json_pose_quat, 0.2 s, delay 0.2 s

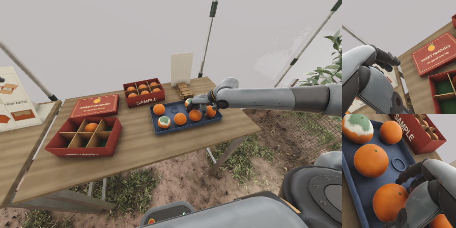R 531 -239 47, 0 0 -100, 75 66 0, 51, tips 17 0 123, 28 92 125, 6 44 74, -13 41 66. L 460 411 339, 1 0 -100, -98 -17 -1, 96, tips 17 13 122, 29 -106 123, 6 -107 125, -18 -107 121. Base. Head -12 47. Camera 129 -16 506, 67 -14 -73, -20 -98 0
{"right": {"position": [0.531, -0.239, 0.047], "rotation": [0.001, -0.413, -0.911, -0.001], "gripper": 0.051, "thumb": [0.017, 0.000, 0.123], "index": [0.028, 0.092, 0.125], "middle": [0.006, 0.044, 0.074], "ring": [-0.013, 0.041, 0.066]}, "left": {"position": [0.460, 0.411, 0.339], "rotation": [0.002, -0.766, 0.642, -0.004], "gripper": 0.096, "thumb": [0.017, 0.013, 0.122], "index": [0.029, -0.106, 0.123], "middle": [0.006, -0.107, 0.125], "ring": [-0.018, -0.107, 0.121]}, "base": [0.000, 0.000, 0.000], "head": [-0.202, 0.816]}

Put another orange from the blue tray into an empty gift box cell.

{"right": {"position": [0.532, -0.239, 0.047], "rotation": [0.001, -0.413, -0.911, -0.002], "gripper": 0.042, "thumb": [0.017, 0.006, 0.123], "index": [0.028, 0.086, 0.125]}, "left": {"rotation": [0.001, -0.765, 0.643, -0.004]}}
